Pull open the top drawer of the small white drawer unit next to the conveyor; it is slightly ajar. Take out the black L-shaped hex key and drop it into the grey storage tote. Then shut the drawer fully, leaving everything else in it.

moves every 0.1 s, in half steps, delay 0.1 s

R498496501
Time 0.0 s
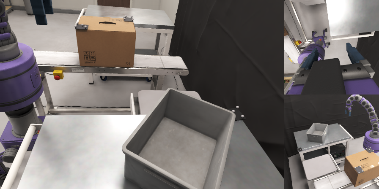C539 R429557403499600500518500402094e383498437

R497496503 B505500500
B518499500
B533497500
B542497500
B540497499
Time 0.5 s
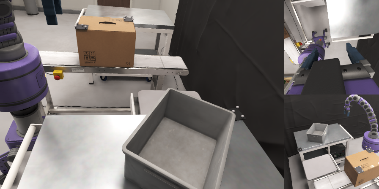C539 R442557405499600500518500402094e396498438

B530498499
B514499500
hold
hold
hold
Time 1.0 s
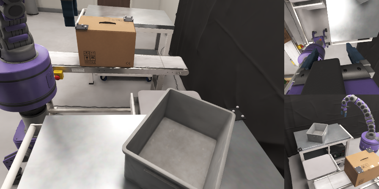C539 R449556406499600500518500402094e403497439

hold
hold
hold
hold
R511508511500504500460
R529520523500508500460
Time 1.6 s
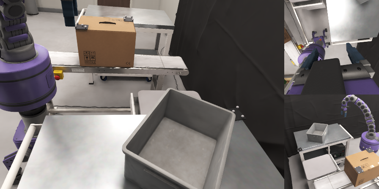C539 R450557406499600500517500402094e404498439

R549536534500512500460
R559546541500516500460
R568556548501520498463
R567562550501522498500
R565564551501524498500
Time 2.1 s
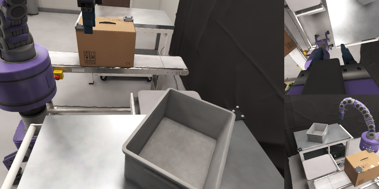C539 R465570416499600501503501400050e416505444

R563566551499526498500
R560570552499528498500
R556572551501530498500
R550578551501530498500
R548580551501530498500
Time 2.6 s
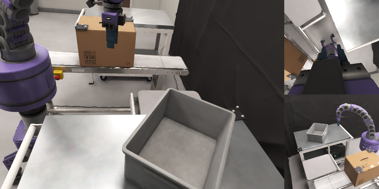C539 R482589430499600500477500403036e430515451

R544580552501532498500
R542582549499532498500
R534586549499532498500
R532588548501534498500
R528590549501534498500
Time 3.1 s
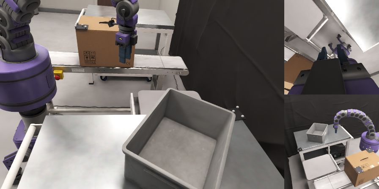C539 R493613443499600500449499414036e442529458

R526590547501532498500
R518592547501532498500
R519594545499534496500
R516592546499534498500
R514594545501532498500
